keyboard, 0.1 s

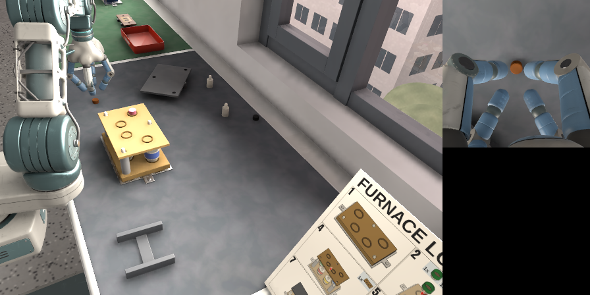R -370 603 986, 0 100 -1, -23 1 97, 36, tips 0 -27 157, 27 0 157, 0 28 157, -27 0 157. Base. Camera 667, 4 64 76, 100 -6 0

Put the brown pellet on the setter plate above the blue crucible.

> a1 f8 w1
